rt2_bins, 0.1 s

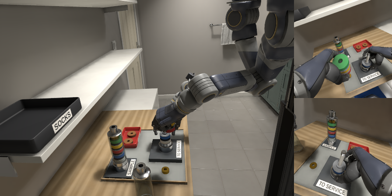R 432 -34 113, 1 42 -91, 100 -4 0, 44, tips 16 5 125, 15 86 125, 6 43 68, -10 40 59, -22 41 53. L 400 104 232, 0 -38 -93, -100 0 0, 41, tips 15 -18 124, 24 -73 125, 6 -74 125, -10 -43 56, -22 -42 51. Base. Camera 346 735 632, 18 -90 -40, -98 -15 -10

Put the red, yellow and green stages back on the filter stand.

0 128 120 134 128 128 128 138 128 128 128 128 128 128 128 128 128 128 128 129 128 127 129 128 128 128 128 128 128 186 128 128 128 128 128 128 128 128 128 128 128 128 128 128 128 128 128 128
